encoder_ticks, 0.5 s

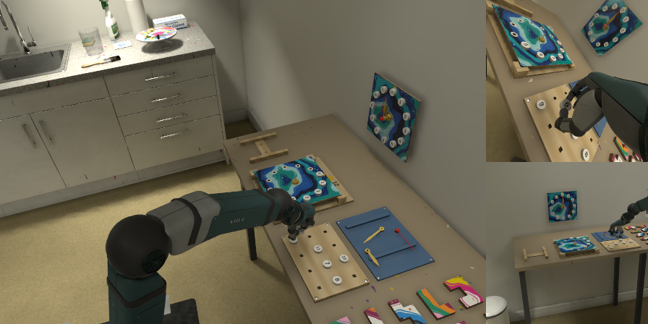R joints 63 7 112 22 -1, 311 -478 69, 0 0 -100, 47 -88 0, 10, tips 18 29 106, 18 63 108, 6 44 68. Torso joints 423. Base. Camera -327 -184 872, 77 -18 -61, -29 -95 -9
2764,2131,3328,2299,2034,10,18,29,106,18,63,108,6,44,68,423,0,0,2048

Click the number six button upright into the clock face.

2762,2135,3323,2302,2035,7,17,29,106,19,60,107,6,44,69,423,21,0,2048
